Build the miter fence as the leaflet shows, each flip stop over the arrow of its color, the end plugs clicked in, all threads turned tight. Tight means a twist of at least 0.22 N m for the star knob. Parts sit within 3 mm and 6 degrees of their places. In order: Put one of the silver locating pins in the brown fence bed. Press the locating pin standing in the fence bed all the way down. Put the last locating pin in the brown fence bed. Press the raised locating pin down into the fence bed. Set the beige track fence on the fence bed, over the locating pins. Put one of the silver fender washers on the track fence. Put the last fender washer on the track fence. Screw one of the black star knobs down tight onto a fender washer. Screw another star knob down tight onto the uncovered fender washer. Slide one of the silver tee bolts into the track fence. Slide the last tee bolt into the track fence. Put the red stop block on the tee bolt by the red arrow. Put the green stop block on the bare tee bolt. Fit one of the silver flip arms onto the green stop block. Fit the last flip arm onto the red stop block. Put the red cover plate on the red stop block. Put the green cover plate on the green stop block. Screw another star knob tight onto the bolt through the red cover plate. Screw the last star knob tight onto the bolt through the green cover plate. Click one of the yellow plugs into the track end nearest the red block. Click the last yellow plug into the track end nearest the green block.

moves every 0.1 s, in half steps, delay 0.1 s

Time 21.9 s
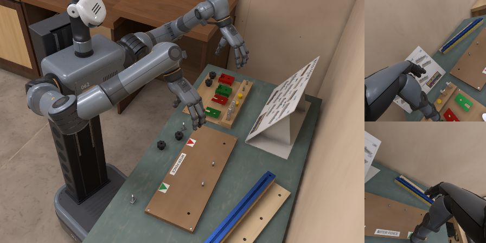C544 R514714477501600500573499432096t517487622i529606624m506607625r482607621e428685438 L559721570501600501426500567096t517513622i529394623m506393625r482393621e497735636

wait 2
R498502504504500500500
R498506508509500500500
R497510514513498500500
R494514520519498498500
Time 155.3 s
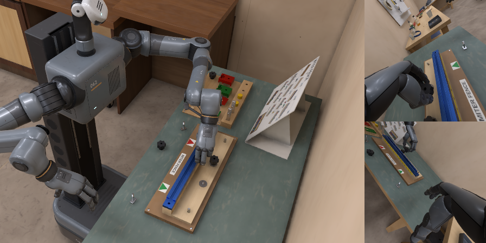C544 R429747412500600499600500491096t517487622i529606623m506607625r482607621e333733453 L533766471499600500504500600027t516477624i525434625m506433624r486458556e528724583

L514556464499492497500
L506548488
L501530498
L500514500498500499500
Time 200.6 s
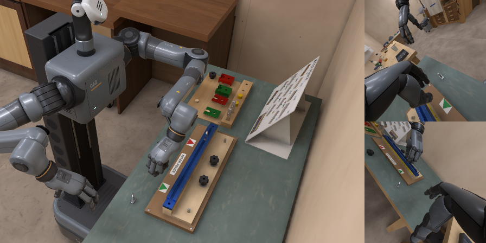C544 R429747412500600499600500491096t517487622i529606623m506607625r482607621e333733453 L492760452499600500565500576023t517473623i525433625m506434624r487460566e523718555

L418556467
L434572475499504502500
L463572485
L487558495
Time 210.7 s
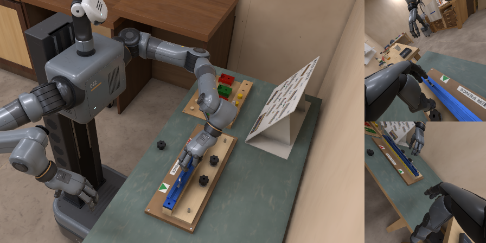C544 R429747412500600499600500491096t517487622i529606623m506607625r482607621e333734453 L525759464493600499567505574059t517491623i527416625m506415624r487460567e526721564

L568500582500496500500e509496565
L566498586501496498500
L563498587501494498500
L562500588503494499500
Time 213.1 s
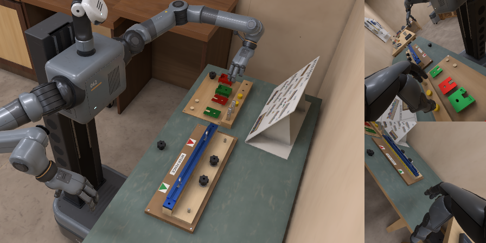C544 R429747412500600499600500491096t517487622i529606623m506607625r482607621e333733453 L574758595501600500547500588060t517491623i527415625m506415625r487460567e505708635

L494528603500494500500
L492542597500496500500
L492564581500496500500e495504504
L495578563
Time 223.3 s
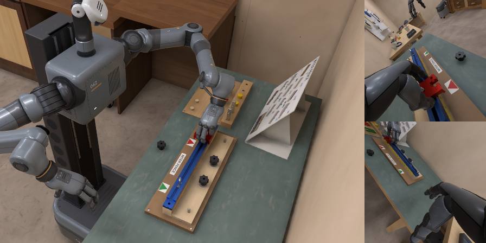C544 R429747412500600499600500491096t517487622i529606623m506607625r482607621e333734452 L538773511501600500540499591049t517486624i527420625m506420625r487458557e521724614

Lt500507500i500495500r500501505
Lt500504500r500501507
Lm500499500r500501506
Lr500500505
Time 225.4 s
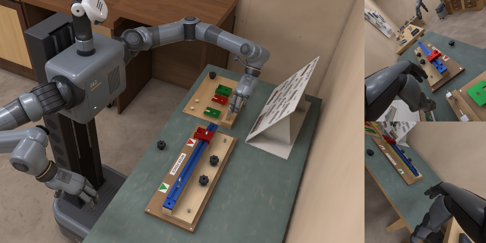C544 R429747412500600499600500491096t517487622i529606623m506607625r482607621e333733453 L574758545501600500541500591060t516491624i527415625m506415625r487460566e519718618

L521500608e477478535
L504500610500502500500
L492504611
L483512611
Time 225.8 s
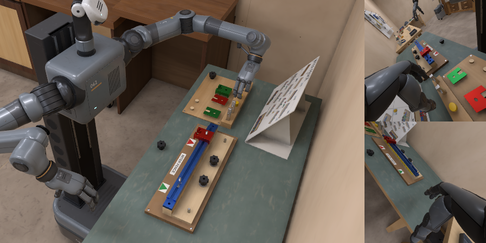C544 R429747412500600499600500491096t517487622i529606623m506607625r482607621e333734453 L577758569502600500542499591060t516492624i527415625m506415625r487460566e513714626

L474518608
L469528603
L467540595
L468560583499500502500
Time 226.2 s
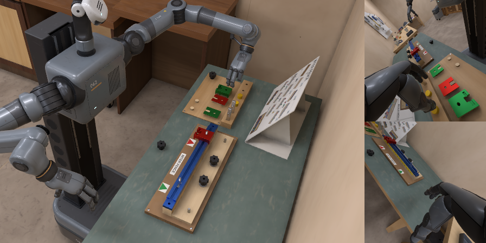C544 R429747412500600499600500491096t517487622i529606623m506607625r482607621e333734453 L572763592502600501542498591060t516492624i527415625m506415625r487460566e503708636

L473576565
L484576539
L494560517
L498534504
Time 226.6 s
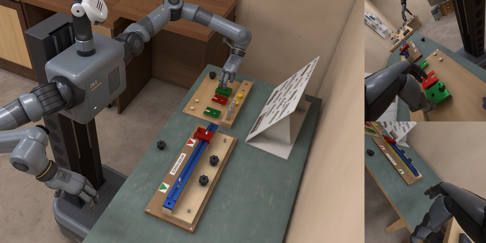C544 R429747412500600499600500491096t517487622i529606623m506607625r482607621e333734453 L567778605502600501543499590060t516492624i527415625m506415625r487460566e498706640

L500510500
hold
hold
hold
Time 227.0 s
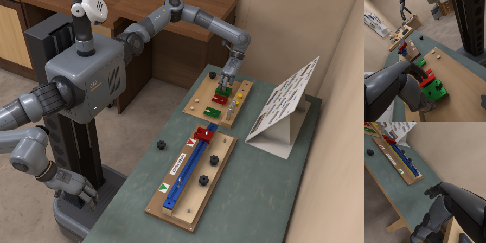C544 R429747412500600499600500491096t517487622i529606623m506607625r482607621e333734453 L567780605502600501543498590060t516492624i527415625m506415625r487460566e499708640

hold
L500516500
L498532499
L498538499
L500534500
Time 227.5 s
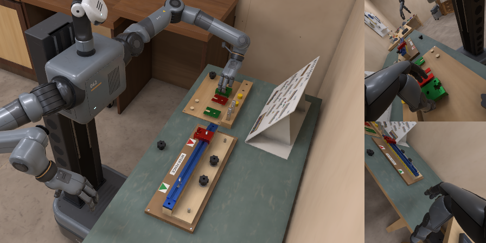C544 R429747412500600499600500491096t517487622i529606623m506607625r482607621e333734453 L567784605502600501543498590060t516492624i527415625m506415625r487460566e499709639

L498522499
hold
hold
hold
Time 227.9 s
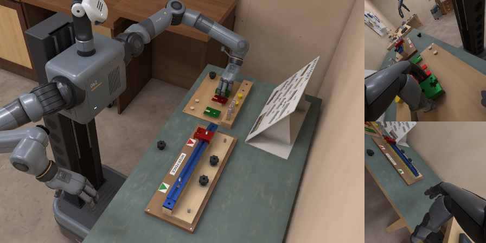C544 R429747412500600499600500491096t517487622i529606623m506607625r482607621e333734453 L567789605502600501543498590060t516492624i527415625m506415625r487460566e500711639

hold
hold
Lt500496500i500505500m500505500
hold
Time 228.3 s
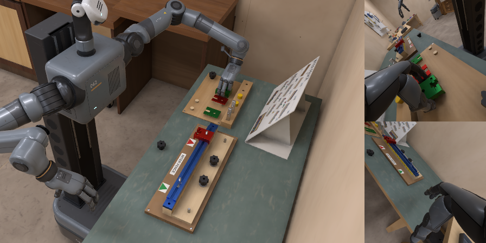C544 R429747412500600499600500491096t517487622i529606623m506607625r482607621e333734453 L567789605502600501543498590060t516492624i527415625m506415625r487460566e500711639

Lt500496500m500505500
Lt500496500i500505500m500505500
Lt500496500i500505500m500505500
Lt500501500i500505500m500506500
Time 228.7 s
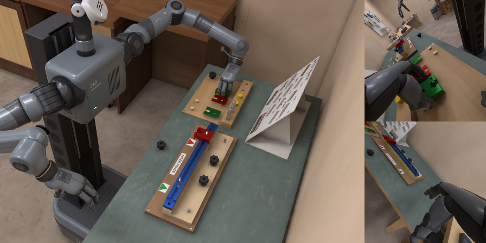C544 R429747412500600499600500491096t517487622i529606623m506607625r482607621e333734453 L567789605502600501543498590051t517488624i527420625m506421625r487460566e500711639

Lt500500499i500501500m500501500
Lt501491499i500504500m500504499r500500499
Lt502480497i500507499m500507498r500500497
Lt502474496i499511498m500510497
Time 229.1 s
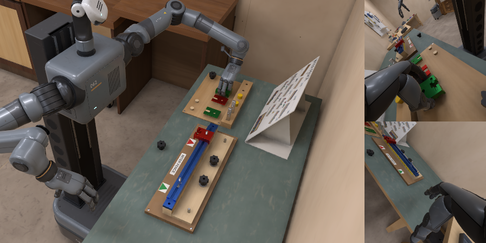C544 R429747412500600499600500491096t517487622i529606623m506607625r482607621e333734453 L567789605502600501543498590047t517487623i526424625m506424625r487460566e500711639

L500486500t501476496r500500497
L500460500t501475495i499514497m500513496r500500497
L502428492
L502406479t503475495r500500497
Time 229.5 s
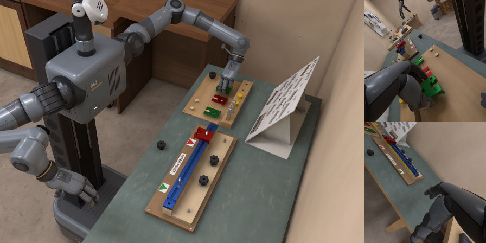C544 R429747412500600499600500491096t517487622i529606623m506607625r482607621e333734453 L567783605502600501543498590045t516485623i526424625m506424625r487460562e499709640

L506402458r500500497
L506414436
L509432417e515500488
L509448404500500500500i499513498r500499498
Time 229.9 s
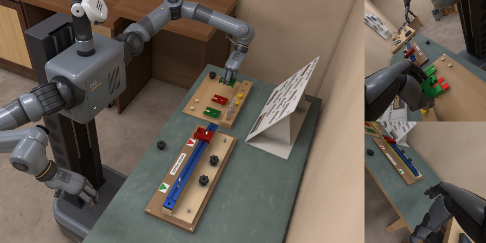C544 R429747412500600499600500491096t517487622i529606623m506607625r482607621e333734453 L568764593502600501543499591045t516485624i526425625m506424625r487460559e499705639

L509460396
L504472392501498498500
L502480386r500499499
L500488387
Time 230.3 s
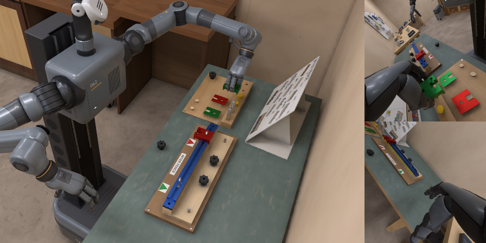C544 R429747412500600499600500491096t517487622i529606623m506607625r482607621e333733453 L569756570502600501542498591045t516485624i526424625m506424625r487459557e506709634

L497494388
L494496389e542522450
L488498388e536516449
L481498389
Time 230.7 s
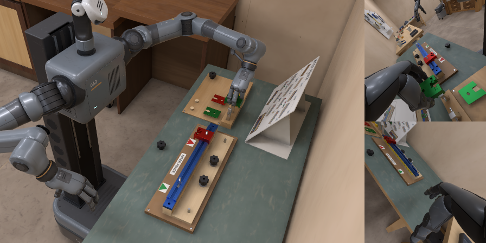C544 R429747412500600499600500491096t517487622i529606623m506607625r482607621e333733453 L569756546501600501541499591045t516485624i526424625m506424625r487458556e515715624

L476500393
L472498393498498499500
L465500394
L459498396e521504446
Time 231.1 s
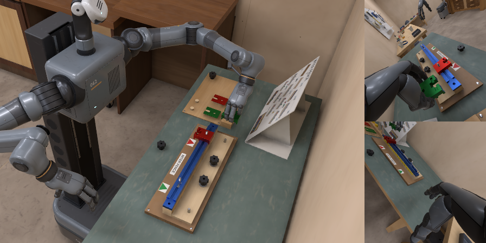C544 R429747412500600499600500491096t517487622i529606623m506607625r482607621e333733453 L564756522501600500541499591045t516485624i526424625m506424625r487458556e522719611

L453498399
L449498402
L445500406
L440500411
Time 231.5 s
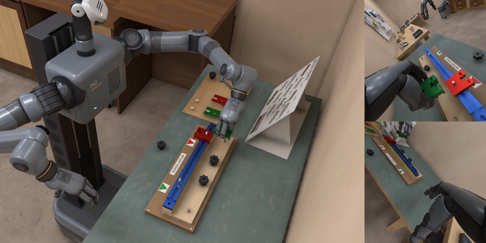C544 R429747412500600499600500491096t517487622i529606623m506607625r482607621e333734453 L554756499501600500541500591045t516485624i526424625m506424625r487458556e526721598

L434500410497498501500
L432498413e505496446
L429500416
L427500419
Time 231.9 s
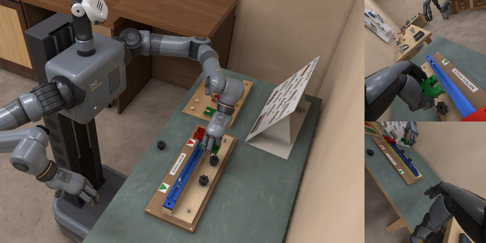C544 R429747412500600499600500491096t517487622i529606623m506607625r482607621e333733453 L540756479500600499540501592045t516485624i526424625m506424625r487458556e528722585

L424500420
L425498423498498499500
L424502425
L425504427e487498437
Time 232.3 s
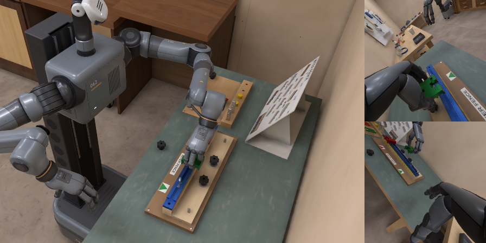C544 R429747412500600499600500491096t517487622i529606623m506607625r482607621e333733453 L523757461500600499539501592045t516485624i526424625m506424625r487458556e527722571

L439512444e488498449
L463520467e491504469
L485524485e496510491
L496524498
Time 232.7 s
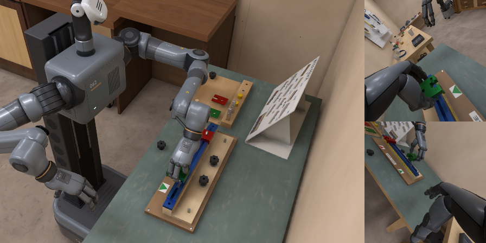C544 R429747412500600499600500491096t517487622i529606623m506607625r482607621e333733453 L512760450500600499539501592045t516485624i526424625m506424625r487458556e525722560

L501516503
hold
L500500500
hold
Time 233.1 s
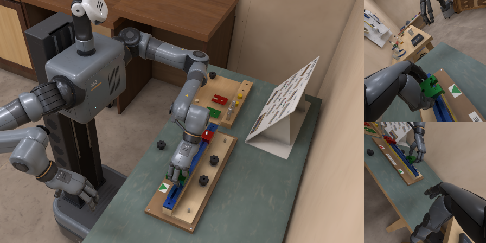C544 R429747412500600499600500491096t517487622i529606623m506607625r482607621e333733453 L512763451500600499539501592045t516485624i526424625m506424625r487458556e524724560

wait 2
L500500500499500502500
L498500499
L498502499501500503500
L497504501
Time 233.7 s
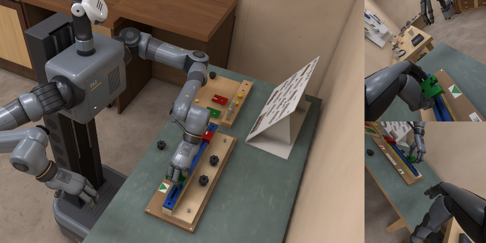C544 R429747412500600499600500491096t517487622i529606623m506607625r482607621e333733453 L512763450499600499539502592045t516485624i526424625m506424625r487458556e524724560

L499506502
L500506500
L500504500
hold
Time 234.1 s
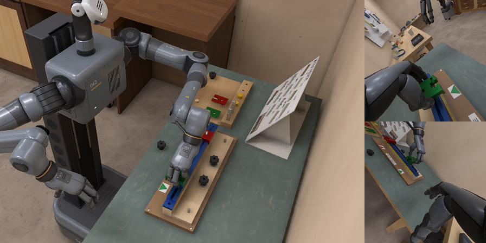C544 R429747412500600499600500491096t517487622i529606623m506607625r482607621e333733453 L512765450498600499539502592045t516485624i526424625m506424625r487458556e524725560

hold
hold
L499514502
L501528503t504475495i499513497m500512497r500499500
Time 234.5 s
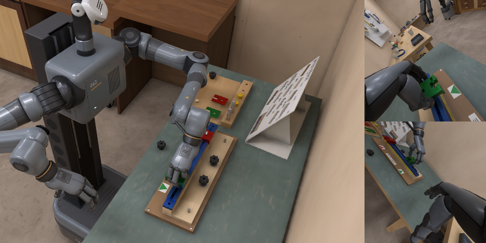C544 R429747412500600499600500491096t517487622i529606623m506607625r482607621e333733453 L512765450498600499539502592045t516485624i526424625m506424625r487458556e524725560

L501530503
L500522500501500498500
L498516499
L500512500500500500500
